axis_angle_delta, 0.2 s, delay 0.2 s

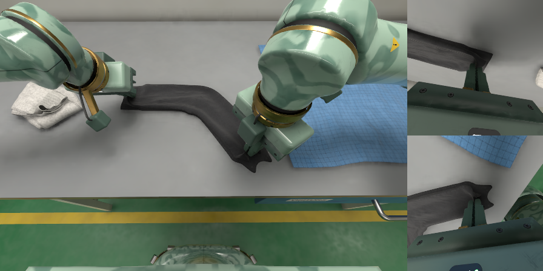R 402 -98 167, -1 1 -100, -84 -54 0, 2. L 551 184 171, 50 -8 -86, 3 100 -7, 3. Base. Head 0 60. Camera 256 0 472, 50 0 -87, 0 -100 0

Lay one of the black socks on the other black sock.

right position: -0.1 0.0 0.0; rotation: -0.29 0.85 -0.44 0.1; gripper: 0.4
left position: -0.1 0.1 0.0; rotation: 0.79 0.60 -0.13 0.1; gripper: 0.4
base: 0.0 0.0 0.0
head: 0.0 -0.1
